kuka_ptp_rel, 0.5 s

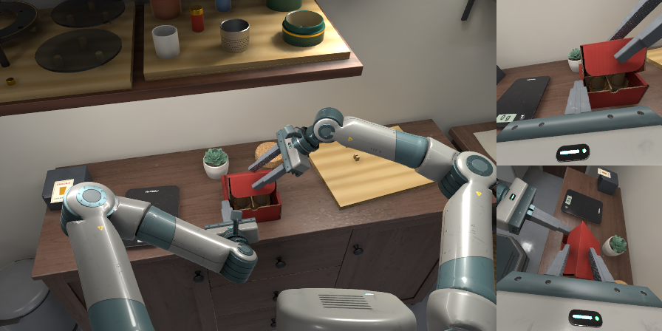R joints 95 36 -84 98 -71 57 -35, 655 -15 155, 13 67 -73, 99 0 17, 48. L joints 99 22 -115 137 -160 103 120, 618 79 90, 93 0 -37, 1 -100 1, 0. Torso joints 547. Base. Camera -69 126 961, 69 -11 -72, -17 -99 -1

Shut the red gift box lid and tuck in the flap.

R: PTP_REL {A1 -0.70, A2 2.18, A3 -1.48, A4 6.45, A5 -8.88, A6 -5.43, A7 3.82}
R: GRIP(47.5)
L: PTP_REL {A1 0.03, A2 0.01, A3 -0.06, A4 -0.06, A5 0.00, A6 -0.10, A7 0.03}
L: GRIP(3.2)
